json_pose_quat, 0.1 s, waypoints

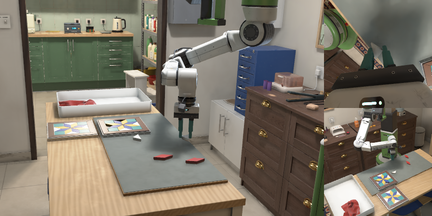R 426 308 53, 0 0 -100, 77 63 0, 27. Base. Camera -450 1380 565, 66 -70 -28, -72 -69 2
{"arm": {"position": [0.426, 0.308, 0.053], "rotation": [0.001, -0.429, -0.903, 0.001], "gripper": 0.027}, "base": [0.000, 0.000, 0.000]}

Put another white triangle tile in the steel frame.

{"arm": {"position": [0.434, 0.310, 0.062], "rotation": [0.002, -0.456, -0.890, 0.000], "gripper": 0.023}}
